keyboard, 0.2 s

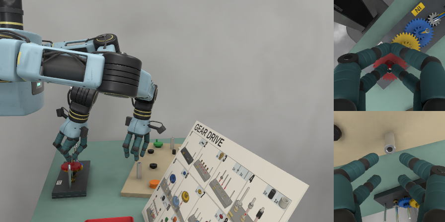R -101 322 943, -16 99 6, -33 0 -95, 27, tips 19 -22 131, 19 21 131, -19 21 131, -19 -21 131. L -313 308 878, -32 93 19, 53 1 85, 0, tips 19 8 129, 19 -4 128, -19 -9 131, -19 10 130. Base. Camera 424, 1 17 98, 100 -3 0

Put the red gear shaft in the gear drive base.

R> x1 L> f3 w1 thumb 0 9 3 index 0 -11 6 middle 0 -12 6 ring 0 11 6
